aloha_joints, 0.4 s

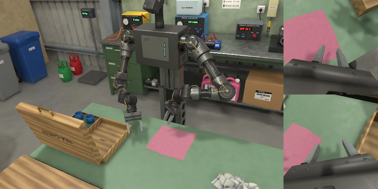R joints 24 6 -45 92 -25 -55 32, 549 57 101, 54 47 -70, 69 -72 5, 73. L joints 29 49 -65 132 -54 -58 99, 361 194 97, 41 -28 -87, -56 -83 0, 38. Torso joints 883. Base. Camera 1475 805 1102, -69 -50 -52, -53 84 -9
[0.503, 0.857, -1.141, 2.312, -0.946, -1.011, 1.733, 0.35, 0.418, 0.099, -0.788, 1.597, -0.435, -0.957, 0.562, 0.67, 0.883, 0.000, 0.000, 0.000]

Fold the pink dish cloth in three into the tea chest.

[0.333, 0.770, -1.110, 2.244, -0.696, -1.075, 1.363, 0.35, 0.593, -0.119, -0.763, 1.152, -0.717, -0.845, 0.500, 0.67, 0.883, 0.000, 0.000, 0.000]
